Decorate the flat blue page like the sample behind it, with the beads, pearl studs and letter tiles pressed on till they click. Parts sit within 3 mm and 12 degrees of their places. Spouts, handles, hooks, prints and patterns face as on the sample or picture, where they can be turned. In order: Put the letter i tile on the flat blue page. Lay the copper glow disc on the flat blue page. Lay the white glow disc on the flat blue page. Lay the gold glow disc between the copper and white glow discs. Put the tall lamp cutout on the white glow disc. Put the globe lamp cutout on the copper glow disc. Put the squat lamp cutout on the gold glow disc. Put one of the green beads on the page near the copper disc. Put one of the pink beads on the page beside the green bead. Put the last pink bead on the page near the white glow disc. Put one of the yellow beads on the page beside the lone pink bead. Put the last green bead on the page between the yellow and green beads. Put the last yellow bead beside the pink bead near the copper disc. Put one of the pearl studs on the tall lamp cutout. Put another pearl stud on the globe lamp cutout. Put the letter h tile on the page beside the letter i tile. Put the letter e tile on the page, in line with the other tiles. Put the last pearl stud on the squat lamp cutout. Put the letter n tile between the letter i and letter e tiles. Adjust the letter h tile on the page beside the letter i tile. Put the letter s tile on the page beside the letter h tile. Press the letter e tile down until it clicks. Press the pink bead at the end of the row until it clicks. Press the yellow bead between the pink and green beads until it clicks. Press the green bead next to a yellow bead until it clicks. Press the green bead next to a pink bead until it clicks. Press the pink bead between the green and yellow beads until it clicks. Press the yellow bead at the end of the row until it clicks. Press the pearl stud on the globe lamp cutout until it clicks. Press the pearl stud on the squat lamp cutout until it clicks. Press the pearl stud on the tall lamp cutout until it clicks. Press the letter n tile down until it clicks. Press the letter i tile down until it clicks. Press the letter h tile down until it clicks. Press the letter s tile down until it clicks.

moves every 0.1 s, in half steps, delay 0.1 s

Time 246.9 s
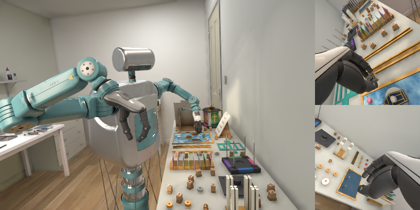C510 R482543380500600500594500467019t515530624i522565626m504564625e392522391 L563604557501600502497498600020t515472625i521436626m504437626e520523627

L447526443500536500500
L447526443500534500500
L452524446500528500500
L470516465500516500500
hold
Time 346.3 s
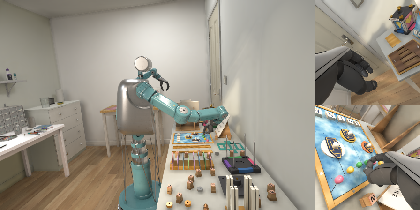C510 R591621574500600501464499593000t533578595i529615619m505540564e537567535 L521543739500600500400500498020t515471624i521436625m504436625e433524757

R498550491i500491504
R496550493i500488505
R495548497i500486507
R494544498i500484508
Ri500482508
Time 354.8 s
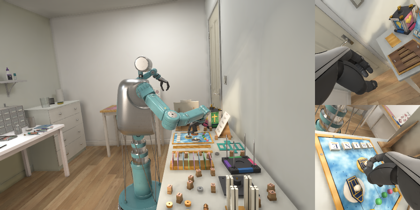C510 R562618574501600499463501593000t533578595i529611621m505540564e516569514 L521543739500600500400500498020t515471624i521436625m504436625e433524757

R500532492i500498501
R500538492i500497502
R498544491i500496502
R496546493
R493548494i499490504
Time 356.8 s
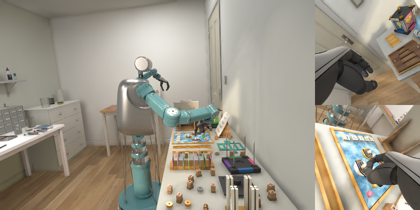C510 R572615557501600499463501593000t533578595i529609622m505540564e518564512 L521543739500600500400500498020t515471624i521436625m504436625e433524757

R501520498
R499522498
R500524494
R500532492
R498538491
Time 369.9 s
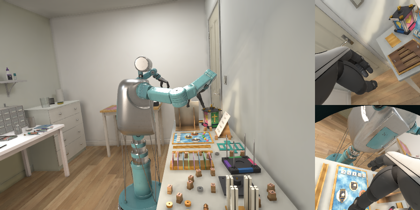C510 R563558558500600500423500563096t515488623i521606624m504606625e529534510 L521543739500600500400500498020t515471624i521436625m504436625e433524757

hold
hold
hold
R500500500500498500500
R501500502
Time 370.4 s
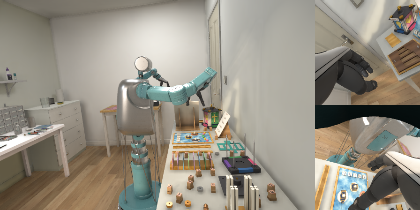C510 R562556557500600500422500563096t515488623i521606624m504606625e529532510 L521543739500600500400500498020t515471624i521436625m504436625e433524757

hold
hold
hold
Lt500504500i500496500m500496500
Lt500509500i500490500m500490500
Lt500514500i500485500m500485500
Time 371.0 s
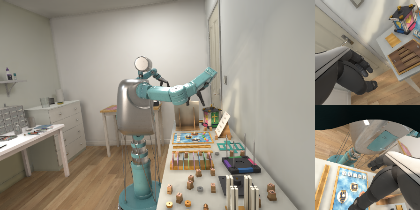C510 R562556557500600500422500562096t515488623i521606624m504606625e529532510 L521543739500600500400500498023t515473624i522434625m504434625e433524757

Lt500517500i500482500m500482500
Lt500519500i500482500m500482500
Lt500519500i500482500m500482500
Lt500519500i500482500m500482500
Lt500517499i500484499m500483500
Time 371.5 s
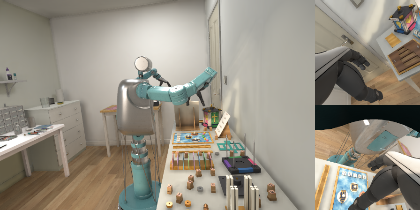C510 R562556557500600500422500562096t515488623i521606624m504606625e529532510 L521543739500600500400500498075t515498624i522408626m504408625e433524757

hold
hold
hold
hold
hold
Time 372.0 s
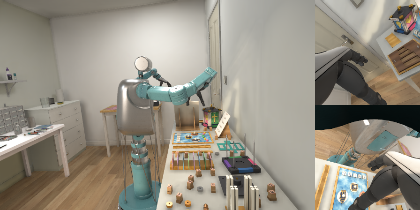C510 R562556557500600500422500562096t515488623i521606624m504606625e529532510 L521543739500600500400500498096t515512623i522395625m504394625e433524757

hold
hold
hold
hold
hold
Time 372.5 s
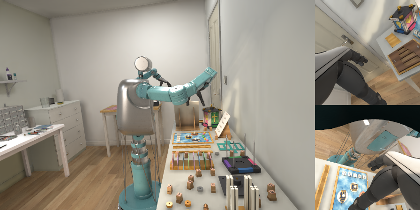C510 R562556557500600500422500562096t515488623i521606624m504606625e529532510 L521543739500600500400500498096t515512623i522395625m504394625e433524757

done
